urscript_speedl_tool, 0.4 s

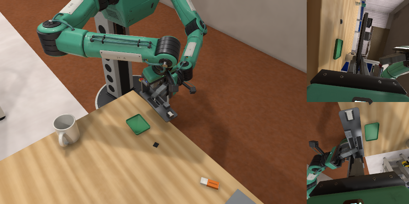R 4 588 676, -19 92 35, -82 4 -57, 0. L 10 673 695, -64 4 -76, -2 -100 -4, 11. Camera 1573, 0 71 70, 100 0 0

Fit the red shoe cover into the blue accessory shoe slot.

speedl(in_tool([-0.013, 0.000, 0.007, 0.00, 0.00, 0.00]), a=5) # right
rq_move(254) # right
speedl(in_tool([0.000, 0.000, 0.000, 0.00, 0.00, 0.00]), a=5) # left
rq_move(254) # left
